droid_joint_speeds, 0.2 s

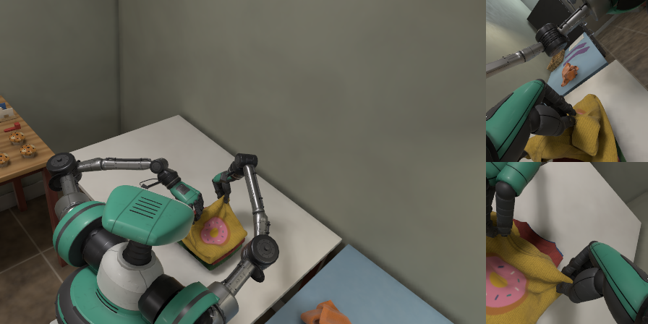R joints 109 5 -70 60 96 -91 -33, 570 67 167, -1 -24 -97, 1 97 -24, 5, tips 15 31 126, 21 52 126, 1 51 127, -13 48 122, -28 49 110. L joints 97 73 -69 129 128 -50 -43, 405 72 171, 11 -38 -92, 0 93 -38, 0, tips 15 -41 125, 22 -52 126, 4 -51 126, -12 -47 121, -28 -49 109. Torso joints 142. Base. Camera -341 -497 1197, 69 39 -61, 60 -78 18

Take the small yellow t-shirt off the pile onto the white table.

[-0.02, 0.00, 0.01, -0.01, 0.01, 0.01, -0.01, 1.00, 0.000, 0.000, 0.000, 0.000, 0.000, 0.000, 0.000, 0.000, 0.000, 0.000, 0.000, 0.000, 0.000, 0.000, 0.000, -0.02, 0.01, 0.00, 0.00, 0.00, 0.00, -0.03, 1.00, 0.000, 0.000, 0.000, 0.000, 0.000, 0.000, 0.000, 0.000, 0.000, 0.000, 0.000, 0.000, 0.000, 0.000, 0.000, 0.000, 0.000, 0.000, 0.00]
